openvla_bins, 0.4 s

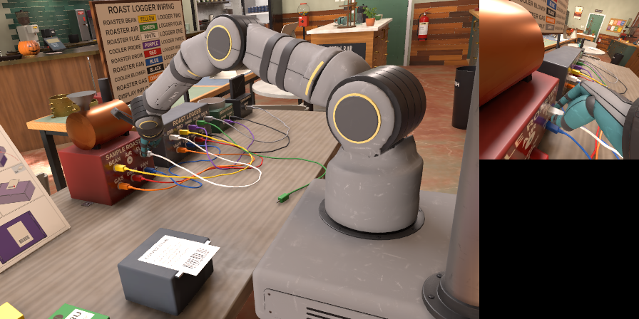R -261 -22 1048, -45 71 55, 42 -37 83, 2, tips 7 30 103, 13 52 106, 5 38 53. Base. Camera 448, -8 -92 -37

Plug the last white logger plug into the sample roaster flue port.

131 127 130 128 128 128 21 128 124 128 128 132 128 128 128 128 128 128 128
